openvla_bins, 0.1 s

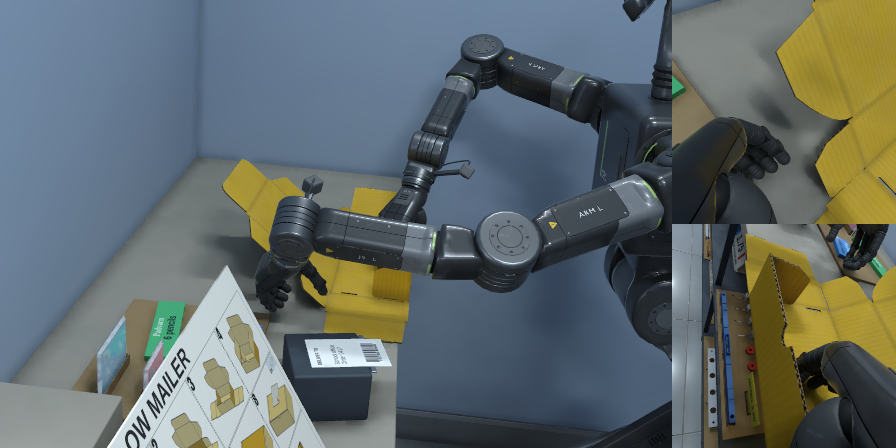R 144 65 1661, 5 94 33, -62 28 -73, 92, tips 16 -4 124, 21 102 125, 4 102 125, -13 103 122, -28 101 104. L -57 112 1402, 45 58 68, 85 -5 -52, 59, tips 15 -10 124, 21 -84 125, 4 -84 125, -12 -85 122, -28 -86 109. Base. Camera 1502, 8 -93 -37

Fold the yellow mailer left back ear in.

128 128 128 128 128 128 205 128 128 128 128 128 128 128 128 128 128 128 128 128 128 128 133 127 137 128 128 128 157 128 128 128 128 128 128 128 128 128 128 128 128 128 128 128 128 128 128
